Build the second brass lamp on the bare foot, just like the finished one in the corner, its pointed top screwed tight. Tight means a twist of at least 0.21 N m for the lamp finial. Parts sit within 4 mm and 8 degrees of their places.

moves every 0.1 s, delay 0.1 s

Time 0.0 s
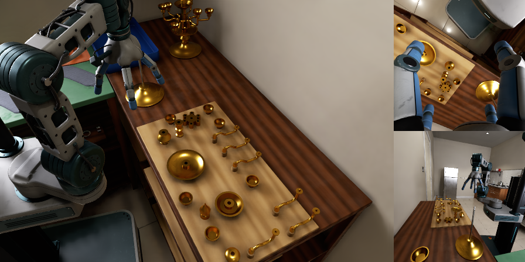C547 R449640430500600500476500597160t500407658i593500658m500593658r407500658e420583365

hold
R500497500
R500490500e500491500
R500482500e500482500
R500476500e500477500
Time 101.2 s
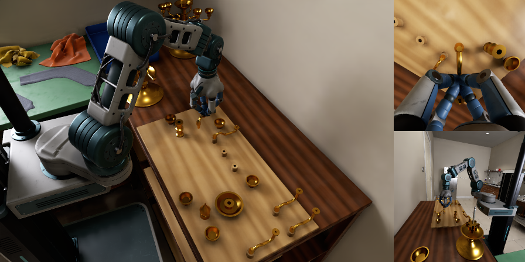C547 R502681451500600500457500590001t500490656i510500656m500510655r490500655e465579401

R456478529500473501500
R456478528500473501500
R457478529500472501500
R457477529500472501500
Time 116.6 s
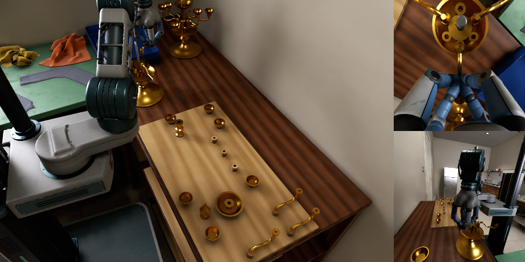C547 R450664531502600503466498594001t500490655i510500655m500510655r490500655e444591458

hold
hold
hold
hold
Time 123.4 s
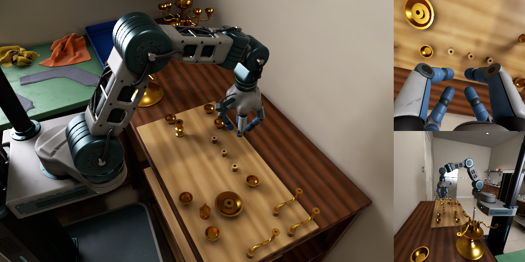C547 R535670410499600501511499599034t500474657i526500657m500527657r474500658e474580382

R532506455499505499500
R532505454499505500500
R533506454500505500500
R533506454500505499500
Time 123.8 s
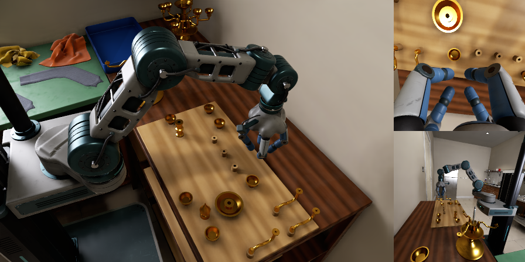C547 R549672390499600501518499598034t500474657i526500657m500527657r474500658e483585375

R533506454499506499500
R532506455499506499500
R533506455500505499500
R533505455500505499500
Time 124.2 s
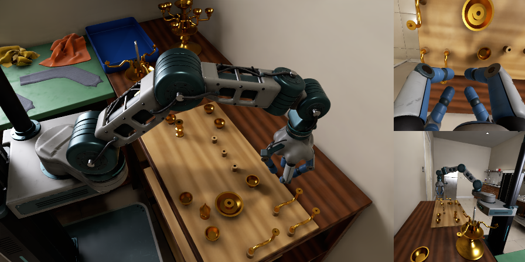C547 R563675371499600501526499597034t500474657i526500657m500527657r474500658e493594368

R532506456499505499500
R527509463499504499500
R522512470499502498500
R514513481499501498500
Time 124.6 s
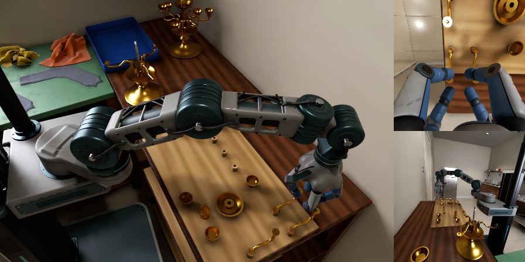C547 R574679354500600500531500595034t500474657i526500657m500527657r474500658e503609363

R508514491
R503509498
hold
hold
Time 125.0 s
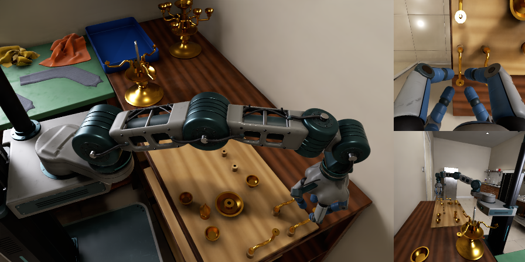C547 R576682352501600500532500595034t500474657i526500657m500527657r474500658e504613363

hold
R501500501
hold
hold
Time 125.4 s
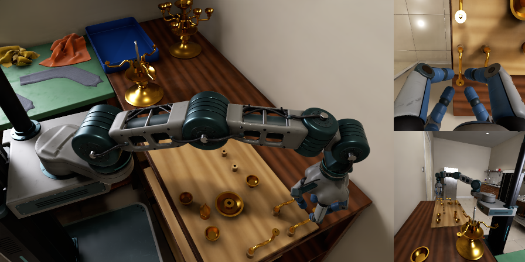C547 R577682352501600500532500595034t500474657i526500657m500527657r474500658e505613363

R500507500
R500515500500501501500
R500524500
R500529500e502515496
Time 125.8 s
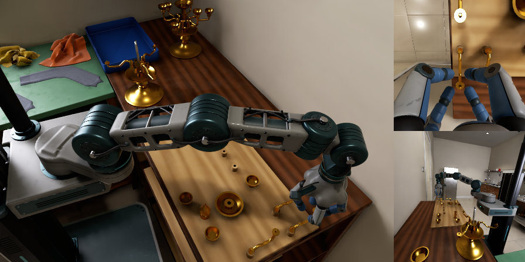C547 R577688352500600500532500595034t500474657i526500657m500527657r474500658e505616363

R499531500e502515496
R500529500e503513498
R500522501e503509499
R500513500e502506499
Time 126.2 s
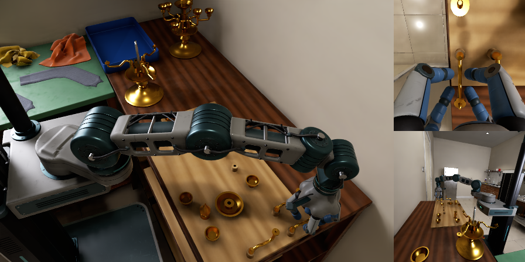C547 R576701352500600500532500595034t500474657i526500657m500527657r474500658e506621362

R500505499e502502500
R500501500
R500500501500500500500
hold
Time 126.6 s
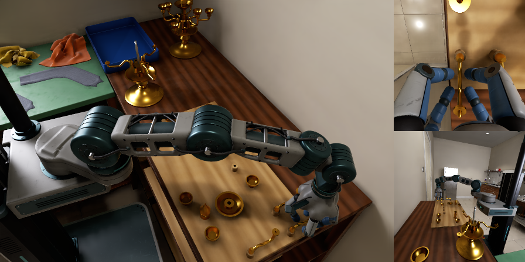C547 R576701352500600500533500595034t500474657i526500657m500527657r474500658e506622362

hold
Rt500504500i495500500m500495500r506500500
hold
Rt500505500i495500500r506500500
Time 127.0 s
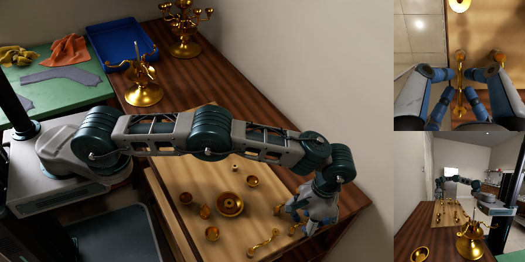C547 R576701352500600500533500595028t500476657i523500657m500524657r477500658e506622362

Rt500505500i495500500m500495500r506500500
Rt500505500i495500500m500495500r506500500
Rt500505500i495500500r506500500
Rt500505500i495500500m500495500r506500500
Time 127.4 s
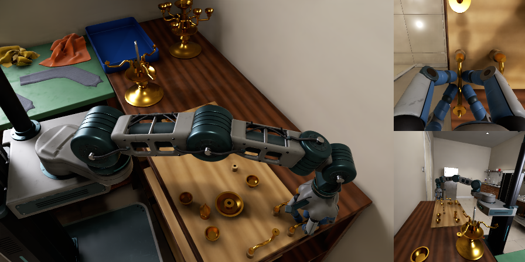C547 R576701352500600500533500595018t500482657i519500658m500519657r483500658e506622362

Rt500505500i500500499m500498500r501500499
Rt500505497i491500495m500492496r510500495
Rt500515491i473500484m500475485r527500483
Rt500525482i460500470m500461470r540500469
Rt500524482i460500468m500461468r540500466
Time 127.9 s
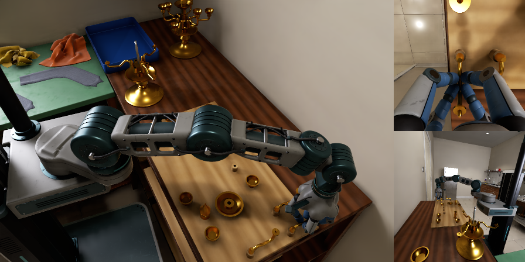C547 R577701352500600500533500595003t500489654i511500655m500511655r490500655e506622362

Ri464500470m500465471r537500468
Rt500523483i463500469m500465470r538500467
R500499500m500464470
R500494500
R498487502500501500500
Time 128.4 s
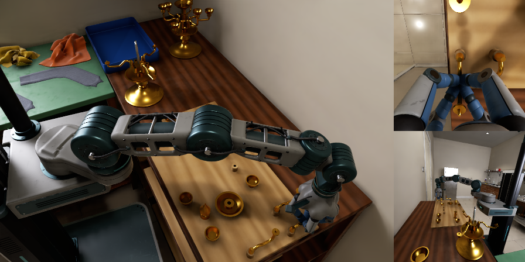C547 R577700352500600500533500595002t500489654i511500655m500511654r491500655e506621362

R493480507500503500500
R484480517500507500500
R472482528500512501500
R464483534500516501500
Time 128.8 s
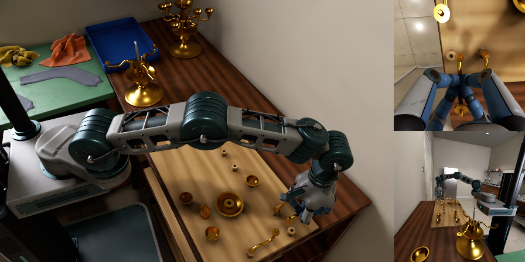C547 R570693359500600500542500591002t500489654i511500655m500511654r491500655e501607364

R461484536500519501500
R461485537500519501500
R461486538500519501500
R460487538500519501500
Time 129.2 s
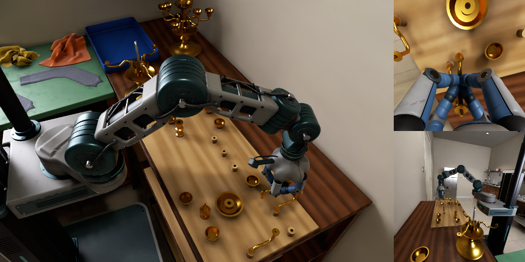C547 R552686376500600499568501574002t500489654i511500655m500511654r491500655e489590370

R460486538500519501500e471476512
R461486538500519501500
R461486538501519501500
R461487539501519501500
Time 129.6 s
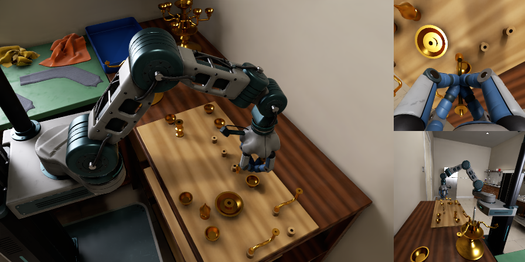C547 R537681390500600499584500555002t500489654i511500655m500511654r491500655e476580375

R461487539500520501500
R462486538500519501500
R462486538500519501500
R461486538500519500500
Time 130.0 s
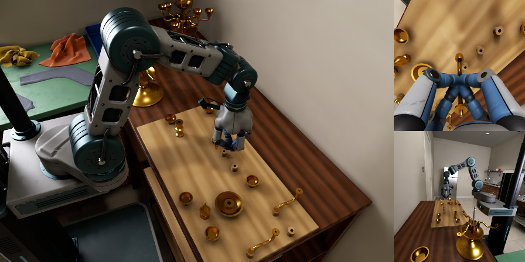C547 R521675406500600499596500529002t500490654i511500655m500511655r491500655e465574380

R461486539500519500500
R461486539500519501500
R461487538500519501500
R461487538499519501500
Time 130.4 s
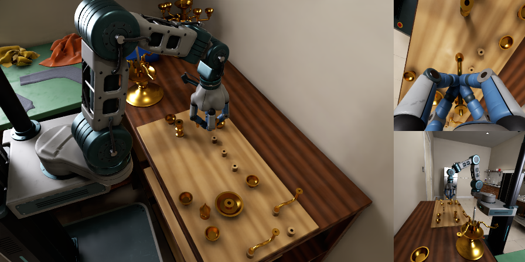C547 R504670422500600498600500501002t500490654i511500655m500511655r491500655e455570383

R461487538500519501500
R461487538500519501500
R462486537500519500500
R461486538499519500500e495500509
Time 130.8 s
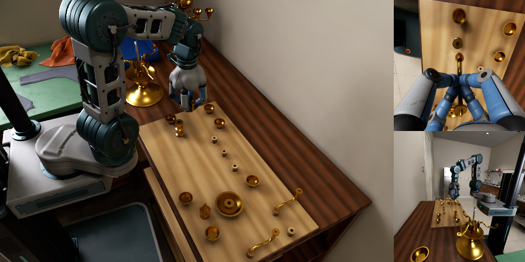C547 R485663440500600498595499470002t500490654i511500655m500511655r491500655e450568387

R461487538500519500500
R461487537500519500500
R462486538500519500500
R461487538500519501500
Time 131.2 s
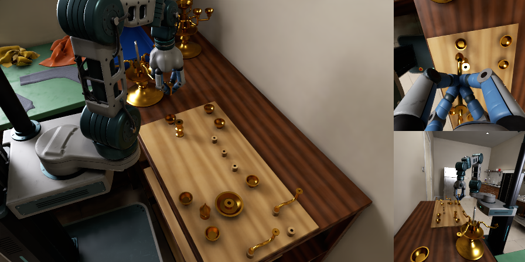C547 R471658455500600497585498448002t500490654i511500655m500511655r491500655e448568393

R461487537500519501500
R461487537500519500500
R461487538500519500500
R461488538500519500500
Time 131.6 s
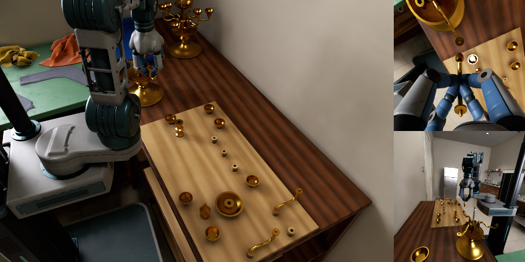C547 R454653471499600497567498426002t500490654i511500655m500511655r491500655e446568404

R461491538500520500500
R462497537499519500500
R463504536499518500500
R470513529500515499500
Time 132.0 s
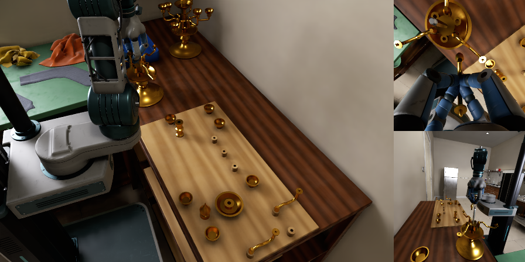C547 R438652487499600496544497410002t500490654i511500655m500511655r491500655e443570419

R480521519501511499500
R490522509501506500500
R497517503
R500510500
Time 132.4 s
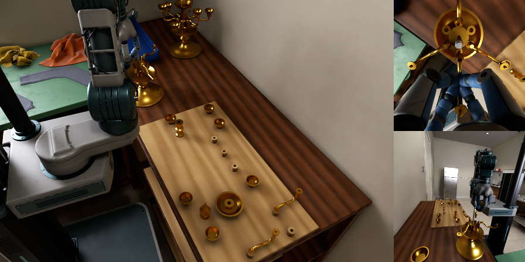C547 R432660492499600496535497406002t500490654i511500655m500511655r491500655e440571427

hold
hold
hold
R500501500
R499503501499500499500
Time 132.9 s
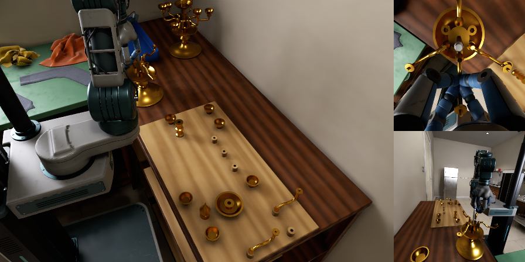C547 R432661492499600496535497406002t500490654i511500655m500511655r491500655e440571427

R499505501
R498505501498501499500
R499505500
R500504500
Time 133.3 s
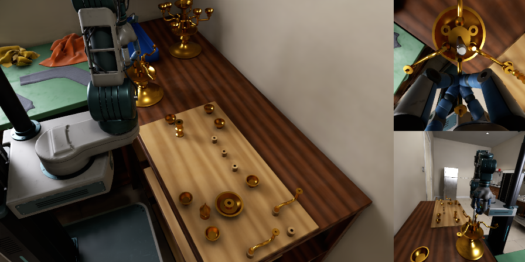C547 R432663492500600494534494406002t500490654i511500655m500511655r491500655e439572429

R500505500
R500505499
R500505500
R500505500
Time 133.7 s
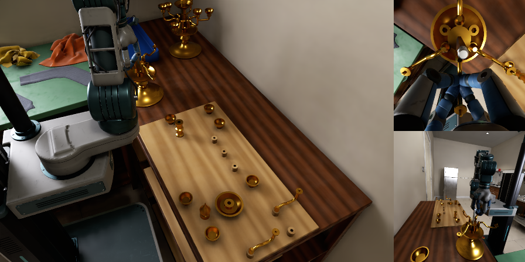C547 R432665492500600494534494406002t500490654i511500655m500511655r491500655e439572430

R500505500
R500505500
R500505500
R500505500
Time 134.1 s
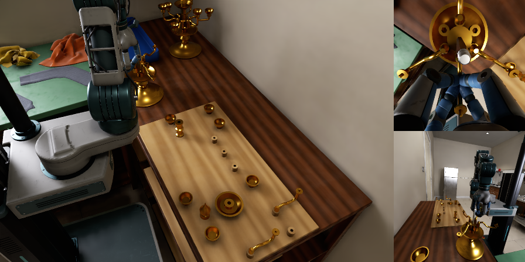C547 R432668492500600494534494406002t500490654i511500655m500511655r491500655e439573431

R500504500
R500500500
hold
hold
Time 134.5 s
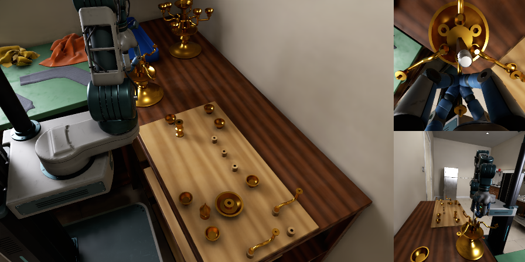C547 R432668492500600494534495406002t500490654i510500655m500511655r491500655e439573431

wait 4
Rt500519487i468500475m500469475r533500473
Rt500505495i487500490m500487490r513500489
Rt500489502i509500501m500509501r490500501
Rt500484504i516500503m500516503r483500503
Rt500482505i519500504m500518504r481500504
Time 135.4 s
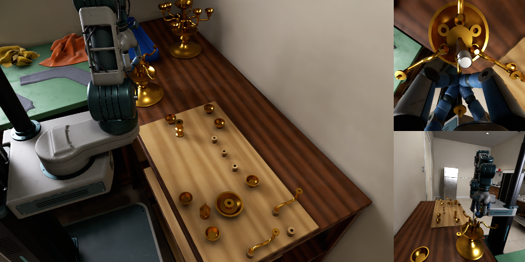C547 R432668492500600494534494406016t500482655i516500655m500516655r484500655e439573431

Rt500490503m500512503r487500503
Rt500498500i505500501m500504501r496500501
Ri499500500
Ri498500500
hold
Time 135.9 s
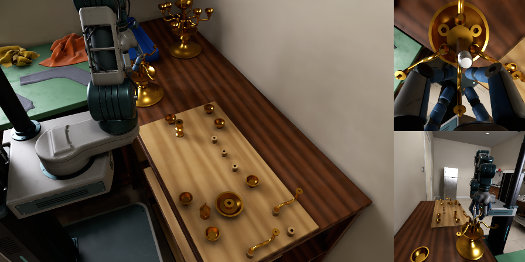C547 R432668492500600494534494406035t500473657i527500657m500527657r473500658e439573431

R500497499
R500492499
R500483500500498500500
R500474500500495500500
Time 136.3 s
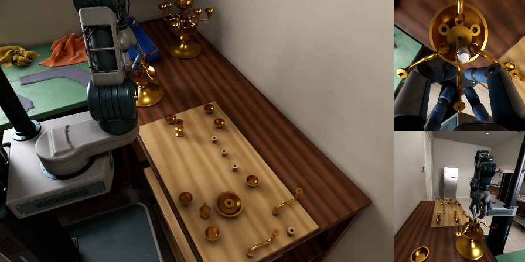C547 R432665492500600494535494406035t500473657i527500658m500527657r473500658e439572430

R501463499500491500500
R503453497500486501500
R507450490500483501500
R513451482500482501500
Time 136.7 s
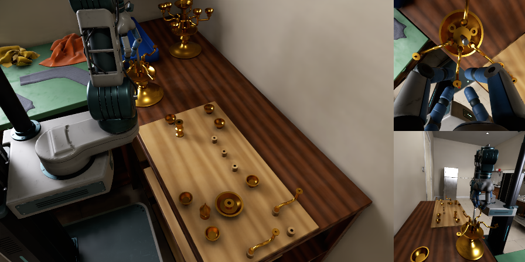C547 R434644489500600495554496416035t500473657i527500658m500527657r473500658e440570423

R521461472500482501500
R528475462500481501500
R532490456499481501500
R533501454499482501500
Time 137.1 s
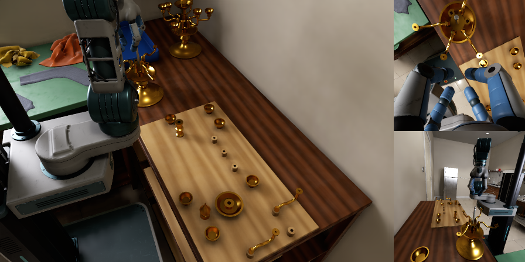C547 R444635476500600496573497432035t500473657i527500658m500527657r473500658e444568406

R533509455500482501500
R533512456500481501500
R533513455500482500500
R532514455500482500500
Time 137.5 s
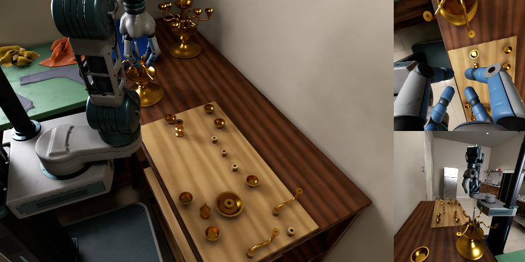C547 R458640457500600496589498454035t500473657i527500658m500527657r473500658e445568388

R532514455500482500500
R533513456500481500500
R533513456500481501500
R532514456500482501500
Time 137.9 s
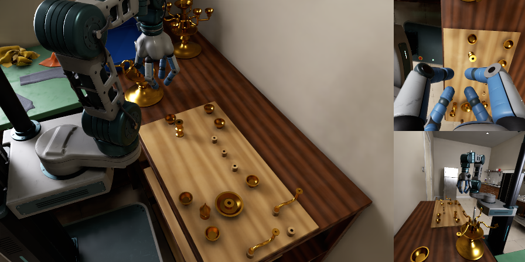C547 R472646438500600497598500480035t500473657i527500658m500527657r473500658e441568375

R532514455500482500500
R532514456500481500500
R533514456500481500500
R533514456500482500500
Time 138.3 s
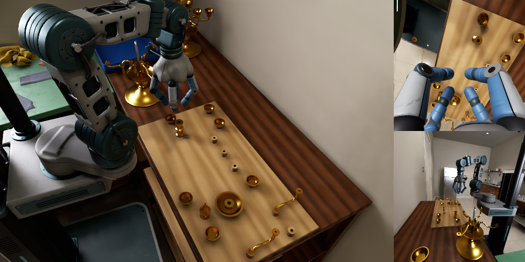C547 R487652416499600498599501510035t500473657i527500658m500527657r473500658e438568369

R532514455500482499500
R532513455500482499500
R533513456500481500500
R534514457500481500500
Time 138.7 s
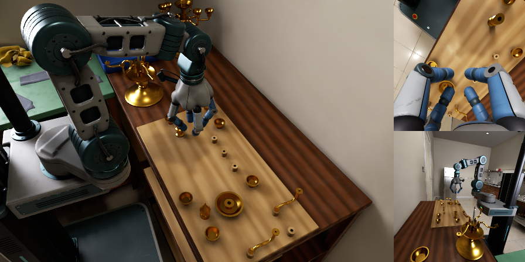C547 R499658399499600498594501533035t500473657i527500658m500527657r473500658e440568368

R534514456500482499500e519502494
R533514456500482499500e521504492
R533514456500481499500e523506492
R533514457500481499500
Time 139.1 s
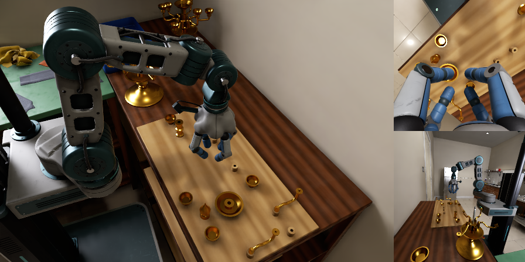C547 R513664380499600499582501558035t500473657i527500658m500527657r473500658e450569365

R534514457500482499500
R533514456500482499500
R534514456500481499500
R534514457500481499500
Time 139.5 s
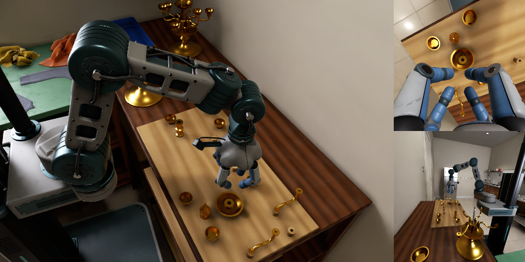C547 R527670361499600500563500578035t500473657i527500658m500527657r473500658e462574360

R534515457500482499500
R533516457500482499500
R529517462499483499500
R525517469499486499500
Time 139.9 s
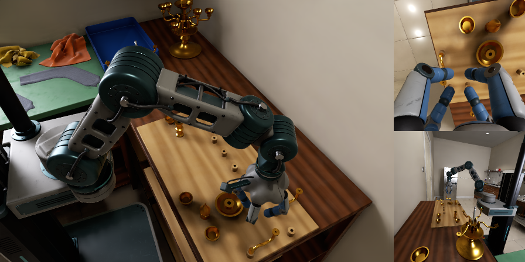C547 R540677343499600500541500591035t500473657i527500658m500527657r473500658e474583352

R519516479499490499500
R512514488500495499500
R506510496500498499500
R503504499
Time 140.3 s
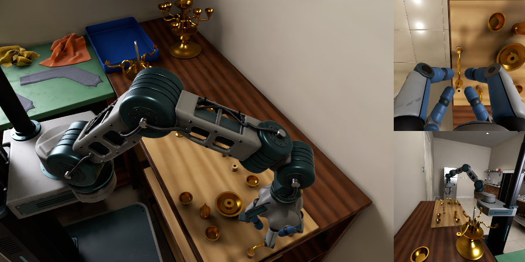C547 R545683336500600501532500595035t500473657i527500658m500527657r473500658e480589349

hold
hold
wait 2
R500501501
R500507500
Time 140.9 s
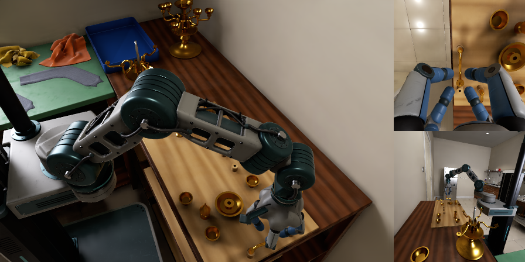C547 R545683336500600500532500595035t500473657i527500658m500527657r473500658e480589349

R500514500
R500523500500501500500
R499529500
R500531500
